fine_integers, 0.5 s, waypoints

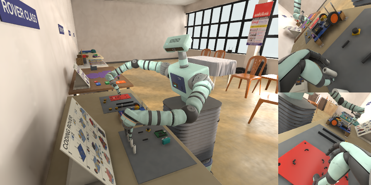R 524 -410 36, -31 0 -95, -2 100 0, 39, tips 13 4 97, 13 74 97, 5 37 63. L 621 257 38, 0 0 -100, 0 100 0, 29, tips 13 -19 104, 20 -59 105, 5 -60 105. Base. Camera 793 930 560, -31 -88 -35, -94 34 -1
52357,-41041,3626,236,-28243,6,3863,1294,430,9660,1280,7423,9696,481,3683,6258,62068,25676,3759,14,-31403,52,2857,1289,-1856,10406,1998,-5930,10501,498,-6016,10487,0,0,0

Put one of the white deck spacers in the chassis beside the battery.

52356,-41029,3625,234,-28242,12,3834,1286,417,9659,1270,7417,9689,481,3605,6207,62065,25672,3780,14,-31415,45,1547,1298,-2413,10405,1998,-5162,10504,496,-5246,10490,-4,-7,-1
